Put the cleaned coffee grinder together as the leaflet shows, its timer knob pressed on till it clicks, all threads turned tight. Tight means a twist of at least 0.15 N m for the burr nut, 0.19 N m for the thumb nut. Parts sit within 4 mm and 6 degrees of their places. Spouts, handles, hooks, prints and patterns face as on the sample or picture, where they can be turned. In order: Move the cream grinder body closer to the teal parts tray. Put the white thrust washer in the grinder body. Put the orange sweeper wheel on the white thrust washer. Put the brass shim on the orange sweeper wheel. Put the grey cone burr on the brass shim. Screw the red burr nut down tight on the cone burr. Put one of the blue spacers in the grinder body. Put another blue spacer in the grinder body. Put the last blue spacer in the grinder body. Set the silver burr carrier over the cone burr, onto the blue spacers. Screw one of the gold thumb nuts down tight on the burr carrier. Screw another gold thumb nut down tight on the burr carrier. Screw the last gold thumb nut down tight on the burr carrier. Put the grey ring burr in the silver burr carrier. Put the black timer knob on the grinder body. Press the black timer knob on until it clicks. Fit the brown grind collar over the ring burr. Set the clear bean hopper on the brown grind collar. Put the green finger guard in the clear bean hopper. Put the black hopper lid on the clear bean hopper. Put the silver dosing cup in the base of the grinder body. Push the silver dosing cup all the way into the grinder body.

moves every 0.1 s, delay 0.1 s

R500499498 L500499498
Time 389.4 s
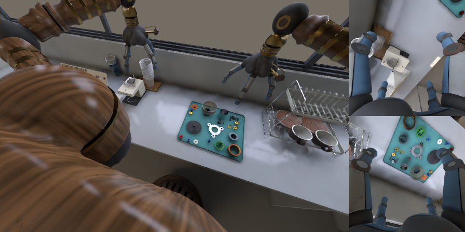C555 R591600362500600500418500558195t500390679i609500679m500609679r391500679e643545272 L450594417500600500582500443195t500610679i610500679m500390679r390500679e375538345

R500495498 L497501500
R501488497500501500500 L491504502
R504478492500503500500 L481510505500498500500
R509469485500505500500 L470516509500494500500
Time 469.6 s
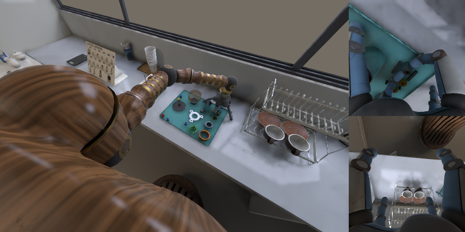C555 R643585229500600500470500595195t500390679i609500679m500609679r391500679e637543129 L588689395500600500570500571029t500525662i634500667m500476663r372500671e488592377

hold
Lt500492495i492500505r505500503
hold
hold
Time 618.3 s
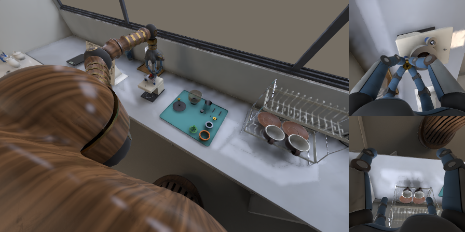C555 R643585229500600500470500595195t500390679i609500679m500609679r391500679e637543129 L459644463495600493485492401019t500521679i519501679m501483678r481500679e412570376

L499498499497546497500t500486492e505498501
L500498499497547497500
L500498499498547497500
L499498499498546497500e503498501
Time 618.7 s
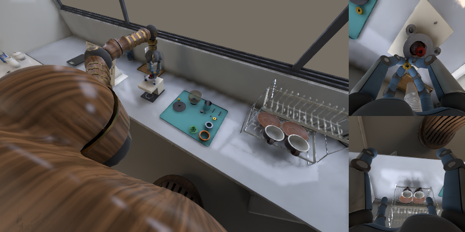C555 R643586229500600500470500595195t500390679i609500679m500609679r391500679e637544129 L459645463495600493423492436018t500521679i520501679m501482678r482499678e412570376

L499498499497546497500i480499488m499515492r517499490
L499498499497546497500e506497503
L499498499498546497500i480502488
L499498499498547497500
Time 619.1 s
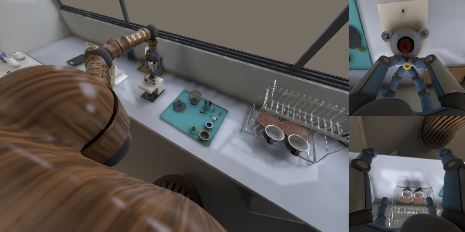C555 R643585229500600500470500595195t500390679i609500679m500609679r391500679e637543129 L459644463496600492400496502019t500520678i520499679m501482678r482499678e412569376

L499498499498547497500e504498502
L500498499498546497500
L500498499498546497500e504497502
L499498499498547496500
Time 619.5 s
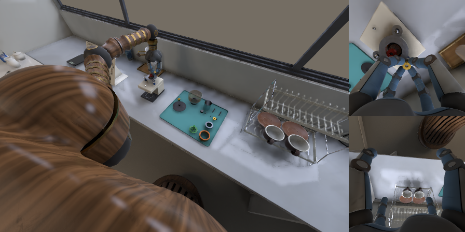C555 R643585229500600500470500595195t500390679i609500679m500609679r391500679e637543129 L460644462495600492426502567019t500520678i520499679m501481679r482499678e413568376

L499498498498547496500
L499498498498546496500e502498501
L499498499498546497500t500491495i486502492m499512494r512500494
L499498499498546497500t500497498i496501498m500504498r504500498
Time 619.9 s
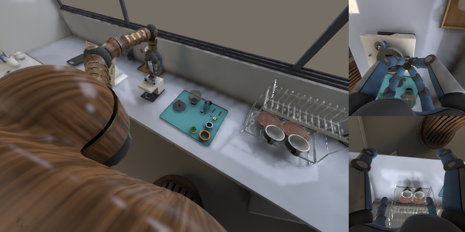C555 R643585229500600500470500595195t500390679i609500679m500609679r391500679e637543129 L459644462496600492480507598019t500519678i519499679m501481679r481499678e412568376

L499498498498545496500t500501500i501500500m501500500r499500500e502499501
L500498498499531497500t500501500i501500500m501499500
Lt500501500i502500500m501498500r499499500
Lt500502499i502500499m501497499r498499499
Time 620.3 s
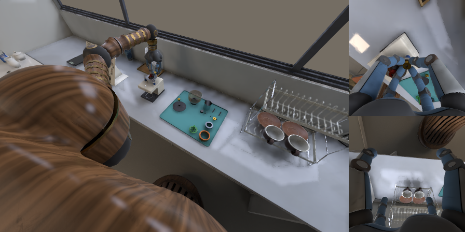C555 R643586229500600500470500595195t500390679i609500679m500609679r391500679e637543129 L459644462495600492542509590022t500522679i522499679m500480679r479499679e412568376

L499499499500500500500t500502499i502500499
Lm501496500
L499500499500499500500t500500501m502496501
L499499499501484501500t500499500
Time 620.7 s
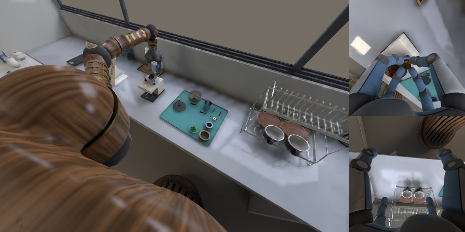C555 R643586229500600500470500595195t500390679i609500679m500609679r391500679e637543129 L459644462495600492542509590025t500524678i523499678m500479678r477498678e413568376

L499497499502465503500t500499500
L499496499503455503500m501497501e502498502
L500495499503454503500t500501500i501501500m499498500r499501500e502496502
L500495499502454504500m499500500e504500501
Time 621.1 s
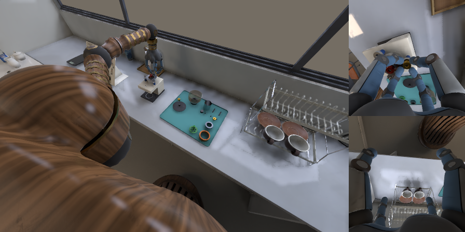C555 R643586229500600500470500595195t500390679i609500679m500609679r391500679e637544129 L459643462496600493489507599028t500523678i524499678m502475679r477498678e412567376

L500497499502454504500t500501501r499501501e504501501
L500499499502454503500t500501501r499501501
L500500499502454503500m499500500e503500501
L499499499502453504500
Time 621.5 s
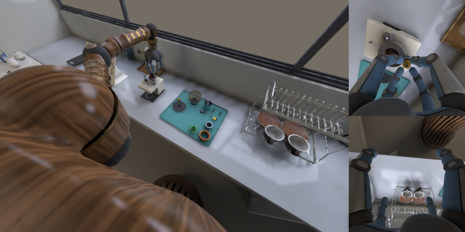C555 R643585229500600500470500595195t500390679i609500679m500609679r391500679e637543129 L459642462496600493427502568029t500524679i525500678m501475679r476500679e412567376

L499498498502453504500
L500499498502454503500e502502500
L500499499502454503500
L500499499502454504500e504500501
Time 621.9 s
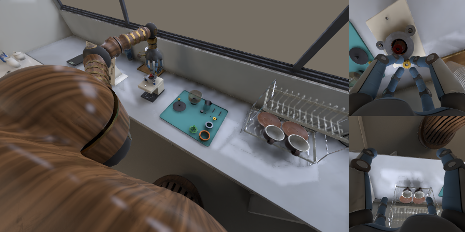C555 R643586229500600500470500595195t500390679i609500679m500609679r391500679e637543129 L459643462496600493400496503029t500524679i525500678m500475679r476500679e412568376

L500500499502454504500
L500499499502454503500
L500499499502454503500e504500502
L499499499502454503500
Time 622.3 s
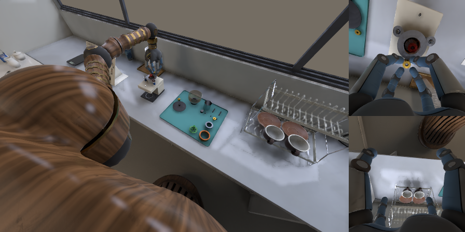C555 R643585229500600500470500595195t500390679i609500679m500609679r391500679e637543129 L459643462496600492423492436029t500524679i525500678m500475679r476500679e413568376

L499498499503454504500
L499499498502454504500e503501501
L500499499502454503500
L500499499502453503500e504501502
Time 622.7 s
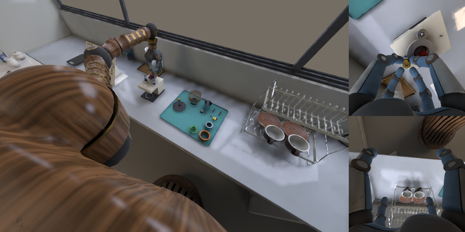C555 R643585229500600500470500595195t500390679i609500679m500609679r391500679e637543129 L459642462495600492484492402029t500524679i525500678m500475679r476500679e413569376

L500499498502453503500
L499499499503454504500
L499501499503454504500e503501502
L500502499502454503500
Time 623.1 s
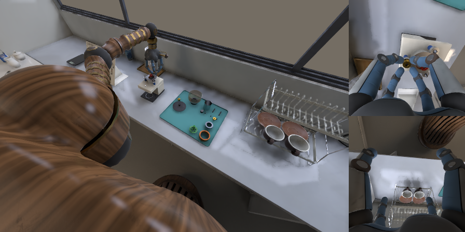C555 R643585229500600500470500595195t500390679i609500679m500609679r391500679e637543129 L459643463495600492554496416029t500524679i525500678m500475679r476500679e413570376

L500502499502454503500
L499502499502454504500t500495500i496500500m500505500r505500500e504502501
L499502498502454504500
L500501498503460503500t500495500i496500500m500505500r499501500
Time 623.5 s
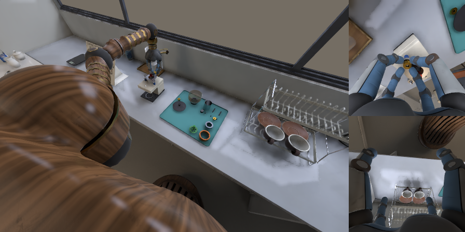C555 R643585229500600500470500595195t500390679i609500679m500609679r391500679e637543129 L459644463495600492596502472025t500522679i523500679m500477679r478499679e413571376

L500500498502477501500t500500499i496500501m500505500
Lt500498499i499500500m500502499r503501499
Lt500491495i490500494m499512493r513500494
Lt500485493i482500489m499519489r521500490
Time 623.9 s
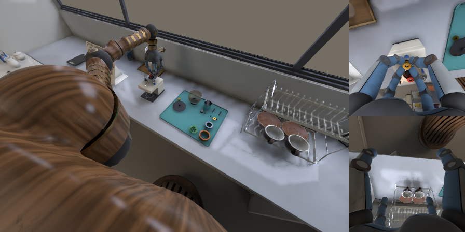C555 R643585229500600500470500595195t500390679i609500679m500609679r391500679e637543129 L459644462496600493600504501022t500521679i521500679m500480679r479500679e413572376

L500499499500506500500r519500490e504495503
L499499499499524499500m499519489
L499499499498540497500t500486492i482501489m499520488r520500489
L500499499498546496500t500485491i480502487m501522486r522499487e503500501
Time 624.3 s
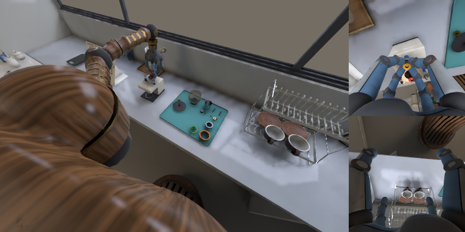C555 R643585229500600500470500595195t500390679i609500679m500609679r391500679e637543129 L459644462495600492597503476019t500519679i519499678m499481678r480501678e413571376

L500499499498547496500t500483490i478502486m501524485r525498485
L500499499498547496500m502524485r525496485e503498501
L500498498498546496500i479503487m503524486
L500498498498546497500i479504487e502498500
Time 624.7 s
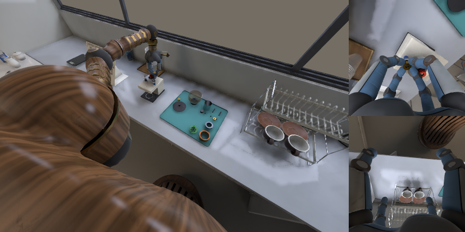C555 R643586229500600500470500595195t500390679i609500679m500609679r391500679e637543129 L459645462496600492557496418018t500519678i518498677m498481678r481502678e413571376

L500498499498547497500
L500498499498547496500e502498500
L500498498498546496500
L499498498498546496500
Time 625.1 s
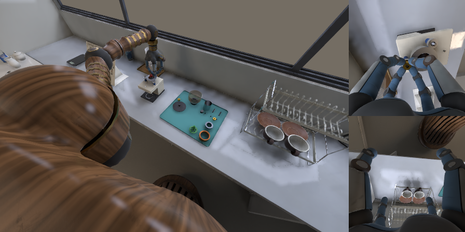C555 R643586229500600500470500595195t500390679i609500679m500609679r391500679e637544129 L459645462495600493488492401018t500519679i519499677m499481678r481502678e412570376

L499498498497547496500m503523486r524495485e503497501
L500498498497547497500
L500498498498546497500
L500498498498546496500e502499501
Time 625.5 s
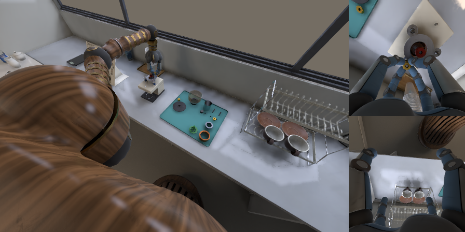C555 R643586229500600500470500595195t500390679i609500679m500609679r391500679e637544129 L459645462495600493426492434018t500519679i519499678m500481678r481501678e412570375

L500498498497547496500
L499498498497547497500i477504486m503523486r523495486
L499498498498546497500e504497503
L500498498498541497500
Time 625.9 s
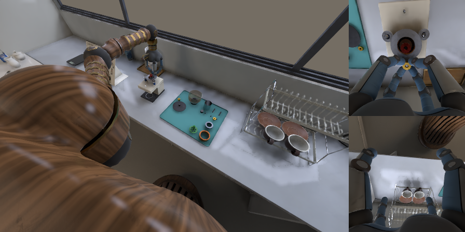C555 R643585229500600500470500595195t500390679i609500679m500609679r391500679e637543129 L459644462496600493400496499018t500519678i519499678m499481678r482502677e412569375

L499498498498536498500
L499498498498533498500
L499498498498532497500i477506486m506523486r523493486e504498502
L499498498498533497500i478508486m508523486r523491486
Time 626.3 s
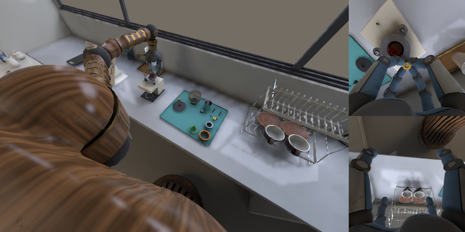C555 R643585229500600500470500595195t500390679i609500679m500609679r391500679e637543129 L459644462495600492414500552018t500519678i519497678m496481678r482503677e412568376

L500498498499533498500
L500498498499533498500i478510486m511524485r523489486
L499498498498533497500e504498502
L499498498498533497500i477514485m514523485r521485487
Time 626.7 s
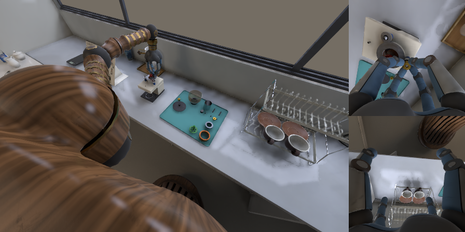C555 R643585229500600500470500595195t500390679i609500679m500609679r391500679e637543128 L459644462495600493450504586017t500518678i519494678m495482678r483506677e412568376

L499498498499532498500i477517485r520483487
L498498497499522499500m516523486r519482488
L498498497499509499500t499485491m519523485r519481488
hold
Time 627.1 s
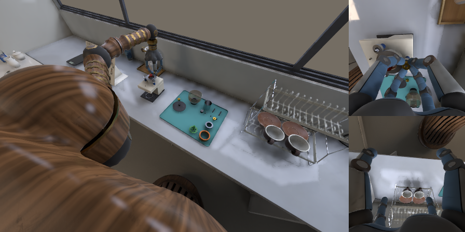C555 R643585229500600500470500595195t500390679i609500679m500609679r391500679e637543128 L459644462495600492484507599016t500517678i520500678m493481678r484506677e412568375

L499498497500501500500
L500498498500500500500
Lt499486492i473507483m520524485r518481489
Lt499487493i480494488m518525484r516483490
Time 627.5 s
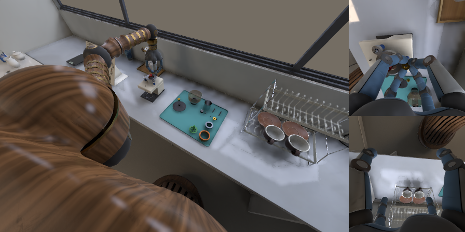C555 R643585229500600500470500595195t500390679i609500679m500609679r391500679e637543128 L460644463496600492484507599015t500516677i514514674m496481678r486499676e413568376

L495498496t499488493i484486491r513495492
Lt500487492i486484492m511524485r510510494
Lm512524485r512511493
Lt500493496i493492496m505514493r506504496
Lt500500499i500499500m501501500r500499500
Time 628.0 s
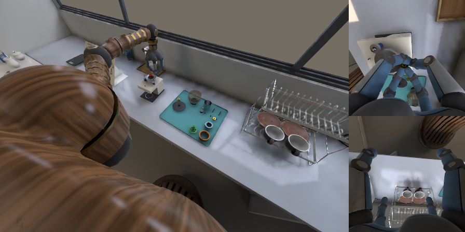C555 R643585229500600500470500595195t500390679i609500679m500609679r391500679e637543128 L460644462496600493485507599014t500515677i511516672m499481678r490493674e412568375

Lt500501500i503499500m501498500r499499500
Lt500502500i505498500m503497500r499499499
Lt500501500i505497500m503497500r499500499
Lt500501499i504498500m501497499r500499498
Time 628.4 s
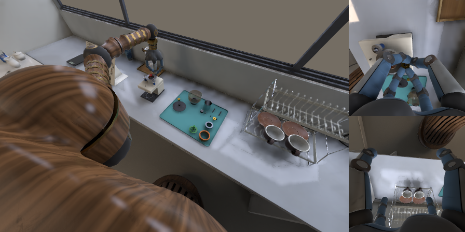C555 R643585229500600500470500595195t500390679i609500679m500609679r391500679e637543129 L460644462496600493485507599022t500520678i516516673m499478679r484492676e412568376

Lt500505500i507495503m501496500r495503500
Lt500506500i508490504r493505501
Lt500505501i507489505r492506503
Li505491503r493507502
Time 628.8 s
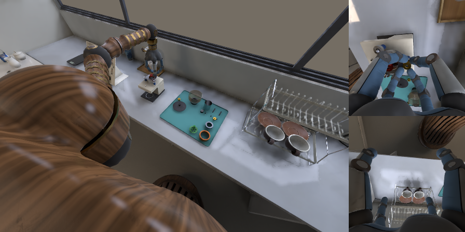C555 R643585229500600500470500595195t500390679i609500679m500609679r391500679e637543129 L459644462496600492485507599031t500526678i523508676m500475679r477495677e412568376

L500497499i503495502m500499500r497504502
L499491498i501497501r500502501
L501484496500501500500t500496500i498498501m500504500r504500500
L505477493i497499500r505500500
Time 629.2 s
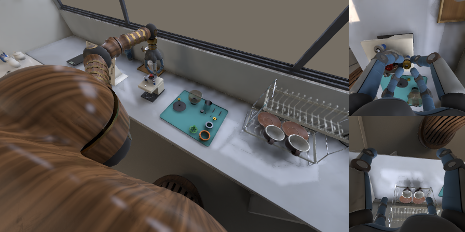C555 R643585229500600500470500595195t500390679i609500679m500609679r391500679e637543129 L459642462496600492485507599033t500527679i527501679m500474679r473500679e412567376

L515476487500498500500t500500499i500499500m500501500r501500500
Re502500502 L528478478501493501500t500496498i493500497m500506497r507500497e500489500
L538486471501487501500t500499500i499500500m500501500r502500500e501491501
L542497468501480501500t500499500i497500499m500504499r503500499e503499501
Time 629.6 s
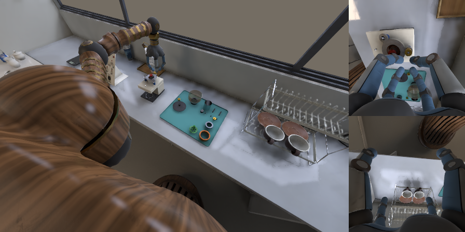C555 R644585229500600500470500595195t500390679i609500679m500609679r391500679e638543129 L469632455495600493478505597024t500522677i522500678m500479678r479500677e410562375

L543505467501475501500t500494497i490500495m500511495r510500495e507508503
L543510467501474500500t500488494i482500490m500519490r519500490e509510504
L542512468501474500500t500489494i484500491m500516491r516500491e510510504
L541513468501474501500t500507505i509500506m500489506r490500506e513511505
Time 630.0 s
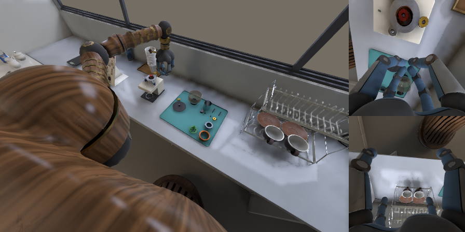C555 R643587229500600500470500595195t500390679i609500679m500609679r391500679e637544129 L487637441496600494444502583004t500514674i512501672m500490673r490501673e412567376

L542512468501474501500t500508505e516510506
L542512468501474500500r490499505e517510506
L541513467501474500500t500502501e518511506
L541513467501474500500e522511507
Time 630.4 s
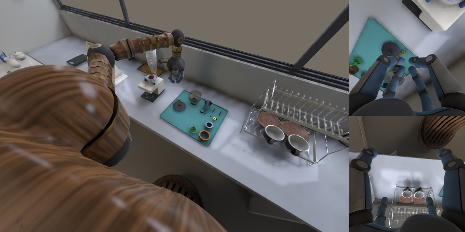C555 R643585229500600500470500595195t500390679i609500679m500609679r391500679e637543129 L506641427497600496416500554023t500521678i521500679m500479679r479500679e419570379

L541513468501474500500e524511507
L542512469501474500500e527512507
L541512468501474500500e527513506
L541512468501474500500e528513505
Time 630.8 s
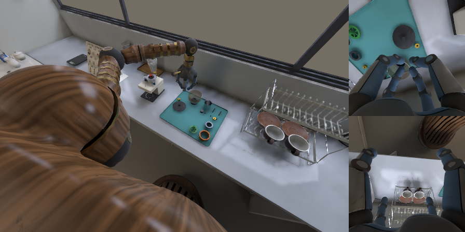C555 R643585229500600500470500595195t500390679i609500679m500609679r391500679e637543129 L525647413497600497401498517024t500522679i522500679m500478679r478500679e430574382

L541512468501474500500e532513505
L541513468501474500500e533513504
L541513468501474499500e534513503
L541513469501474499500
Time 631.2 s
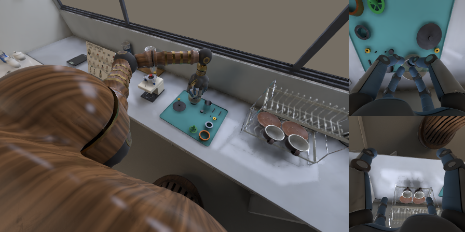C555 R643586229500600500470500595195t500390679i609500679m500609679r391500679e637543129 L544653399498600498403497476024t500522679i522500679m500478679r478500679e444580383

L540513469501474499500
L540513469502474499500e539516498
L540516468501474499500e540513497
L539519470501476499500
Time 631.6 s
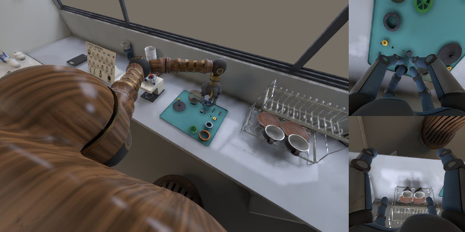C555 R643585229500600500470500595195t500390679i609500679m500609679r391500679e637543129 L563659385499600499420499440024t500522679i522500679m500478679r478500679e461586383

L534523473501482499500
L526525479500490499500
L516523486500496499500
L506516494
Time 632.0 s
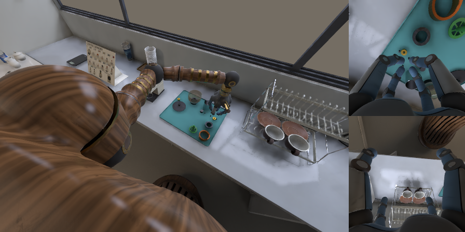C555 R643585229500600500470500595195t500390679i609500679m500609679r391500679e636543129 L577670375499600500436499423024t500522679i522500679m500478679r478500679e474594380

L500509498
L498503500500500499500
Le501497501
hold
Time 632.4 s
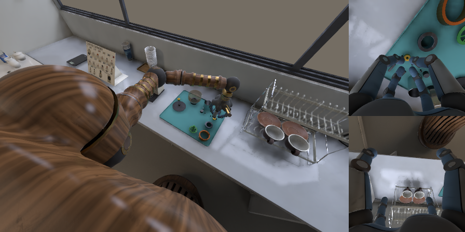C555 R643585229500600500470500595195t500390679i609500679m500609679r391500679e637543129 L578674374500600500436500423024t500522679i522500679m500478679r478500679e474595379

hold
L499504499
L498509499
L497515499
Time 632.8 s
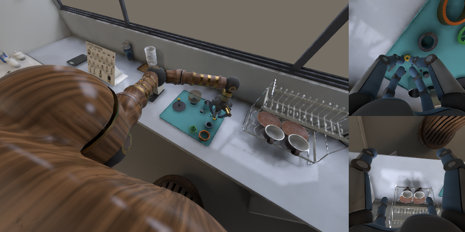C555 R643585229500600500470500595195t500390679i609500679m500609679r391500679e637543129 L578675374500600500436500423024t500522679i522500679m500478679r478500679e474596379

L498518499
L498516499
L498510500
L498507500
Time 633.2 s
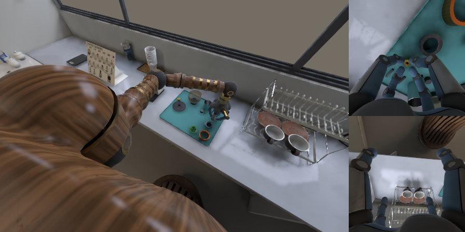C555 R643585229500600500470500595195t500390679i609500679m500609679r391500679e637543129 L578682374500600500436500423024t500522679i522500679m500478679r478500679e474599378

L499506499
L499503499
hold
Lt500497500i497500500m500503500r503500500
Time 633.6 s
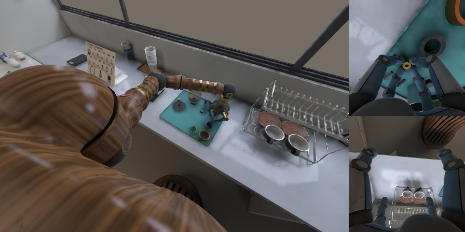C555 R643585229500600500470500595195t500390679i609500679m500609679r391500679e637543129 L578685374500600500436500423024t500522679i522500679m500478679r478500679e474601377

Lt500495500i495500500m500506500r505500500
Lt500495500i494500500r505500500
L499500500t500497498i495500497m500505497r504500497
Lt500492495i489500493m500512492r511500493
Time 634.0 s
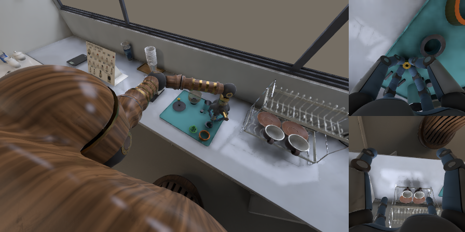C555 R643585229500600500470500595195t500390679i609500679m500609679r391500679e637543129 L578684374500600500436500423021t500520680i520500680m500480681r480500680e474600377

Lt500488492i483500489m500518488r517500489
Lt500488493i483500490r517500490
hold
Lm499517491
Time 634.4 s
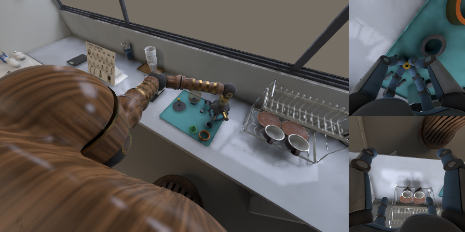C555 R643585229500600500470500595195t500390679i609500679m500609679r391500679e637543129 L578685374500600500436500423019t500519678i519500678m501481678r481500678e474601377

L498496500
L498492500
L499489500e502492502
L499487499
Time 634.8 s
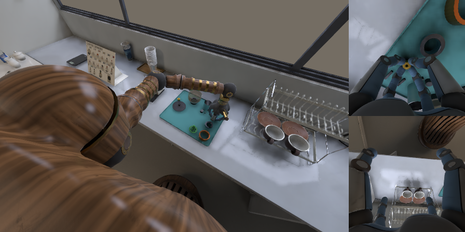C555 R643585229500600500470500595195t500390679i609500679m500609679r391500679e637543129 L578683374500600500436500423019t500519678i519500678m501481678r481500678e474599378

L499486499
L498487500
L498491500
hold
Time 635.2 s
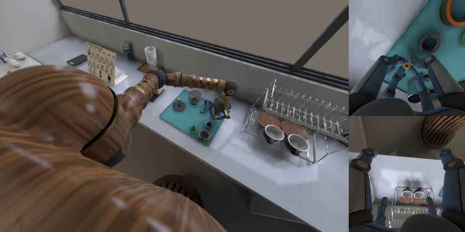C555 R643586229500600500470500595195t500390679i609500679m500609679r391500679e637543129 L578678374500600500436500423019t500519678i519500678m501481678r481500678e474597379

hold
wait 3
L498499501
Li483499490r516501491
hold
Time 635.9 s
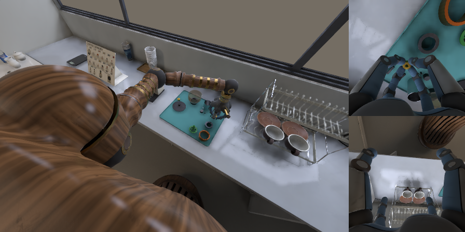C555 R643586229500600500470500595195t500390679i609500679m500609679r391500679e637543129 L577677374500600500436500423019t500519678i519500678m501481678r481500678e474597379

hold
L497493500
L494485502500499500500
L484478508500494500500e487490505
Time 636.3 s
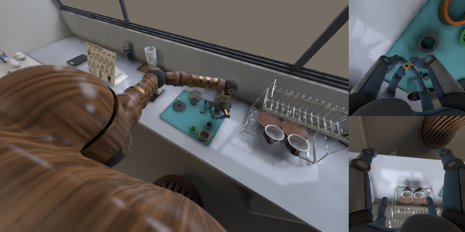C555 R643586229500600500470500595195t500390679i609500679m500609679r391500679e637543129 L577675374500600500437500423019t500519678i519500678m500481679r481500678e472596379

L474474513500489500500e476490506
L465475518500482499500e467491506
L459478522499476500500
L456481524499474500500
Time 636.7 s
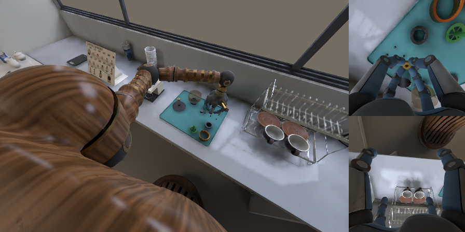C555 R643585229500600500470500595195t500390679i609500679m500609679r391500679e637543129 L565665381501600500455501411019t500519678i519500678m500481679r481500678e457592382

L456485524499474500500e461498499
L456487524499473500500
L455487524500473500500
L455487523500474501500e464500494
